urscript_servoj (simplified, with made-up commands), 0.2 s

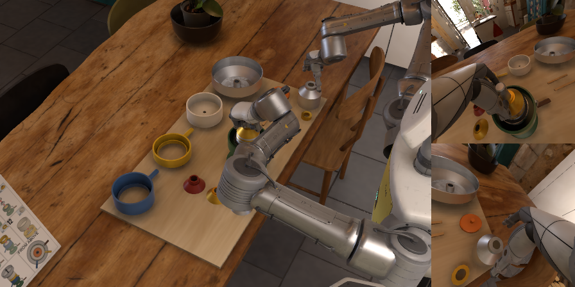R joints 68 122 -90 116 -117 59 -91, 375 -644 129, 0 0 -100, 42 -91 0, 104, tips 9 -11 133, 25 111 135, 7 113 135, -11 44 72. L joints 102 13 -87 101 56 -67 111, 539 -283 191, -6 -23 -97, -97 25 0, 11, tips 17 -32 123, 18 -69 124, 7 -49 68, -11 -47 60. Torso joints 644. Base. Camera 314 924 1396, 18 -67 -72, -97 -25 -1
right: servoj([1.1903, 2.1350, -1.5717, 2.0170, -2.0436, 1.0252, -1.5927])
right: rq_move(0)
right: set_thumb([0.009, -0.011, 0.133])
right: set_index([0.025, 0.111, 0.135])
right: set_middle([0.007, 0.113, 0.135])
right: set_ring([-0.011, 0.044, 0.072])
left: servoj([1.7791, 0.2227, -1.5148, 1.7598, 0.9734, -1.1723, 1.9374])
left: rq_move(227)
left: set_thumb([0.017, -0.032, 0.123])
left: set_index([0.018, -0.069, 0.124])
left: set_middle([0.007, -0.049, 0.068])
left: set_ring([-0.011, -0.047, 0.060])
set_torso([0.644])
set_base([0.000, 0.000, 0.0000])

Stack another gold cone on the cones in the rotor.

right: servoj([1.1900, 2.1342, -1.5717, 2.0159, -2.0429, 1.0256, -1.5935])
right: set_thumb([0.009, -0.010, 0.133])
right: set_index([0.025, 0.113, 0.134])
right: set_middle([0.006, 0.113, 0.135])
left: servoj([1.7751, 0.2213, -1.5165, 1.7577, 0.9715, -1.1696, 1.9372])
left: rq_move(224)
left: set_thumb([0.016, -0.031, 0.122])
left: set_index([0.018, -0.071, 0.124])
set_base([0.000, 0.000, -0.0001])
